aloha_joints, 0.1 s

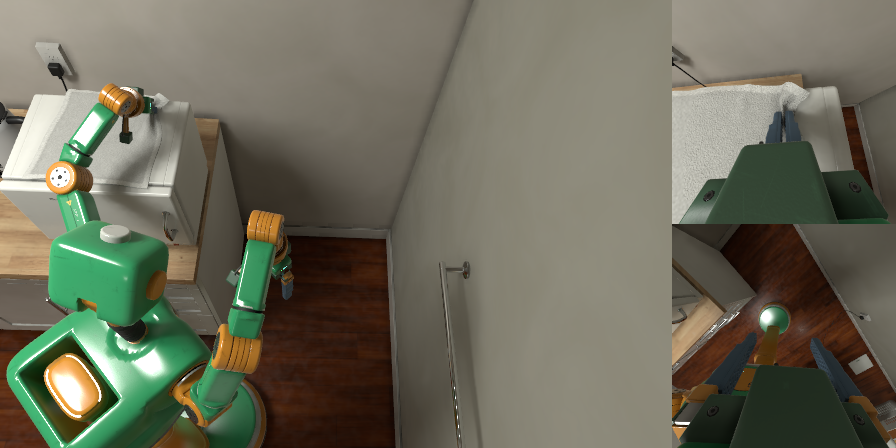R joints 160 8 -135 61 -20 108 -144, 315 -94 1345, 0 0 -100, 0 -100 0, 80. L joints 144 67 -122 64 -102 85 -147, 413 516 1268, 42 41 -81, 70 -72 0, 4. Torso joints 931. Camera 101 -410 2286, 37 30 -88, 71 -70 7
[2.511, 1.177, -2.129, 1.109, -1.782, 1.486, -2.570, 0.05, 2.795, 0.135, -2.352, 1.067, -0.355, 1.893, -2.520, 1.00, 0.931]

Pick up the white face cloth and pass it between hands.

[2.529, 1.144, -2.116, 1.098, -1.774, 1.527, -2.566, 0.03, 2.800, 0.139, -2.352, 1.073, -0.355, 1.893, -2.519, 1.00, 0.931]
